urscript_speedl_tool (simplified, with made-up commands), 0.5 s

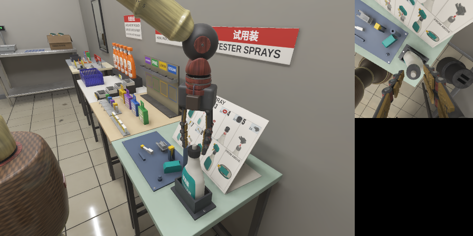R 52 320 459, 0 100 0, 93 0 -37, 50. Camera 548, 0 46 89, 100 0 0

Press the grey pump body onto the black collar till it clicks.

speedl(in_tool([0.050, -0.058, -0.119, -0.01, 0.01, -0.21]), a=5)
rq_move(174)
